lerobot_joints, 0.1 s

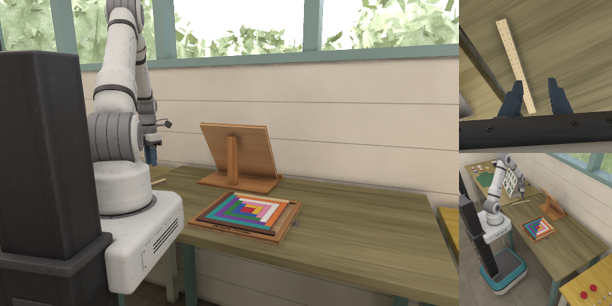R joints -20 35 110 0 36 53, 536 171 120, 0 0 -100, -55 -83 0, 34. Torso joints 565. Base. Camera -539 -412 440, 94 23 -24, 23 -97 -2
{"j1.pos": -19.8, "j2.pos": 34.8, "j3.pos": 109.6, "j4.pos": -0.2, "j5.pos": 35.6, "j6.pos": 53.5, "grip.pos": 31, "t1.pos": 565.2, "forward.pos": 0.0, "left.pos": 0.0, "turn_left.pos": 0.0}

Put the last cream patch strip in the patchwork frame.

{"j1.pos": -23.2, "j2.pos": 35.5, "j3.pos": 106.5, "j4.pos": -0.3, "j5.pos": 37.9, "j6.pos": 50.0, "grip.pos": 31, "t1.pos": 565.2, "forward.pos": 0.1, "left.pos": 0.0, "turn_left.pos": 0.0}
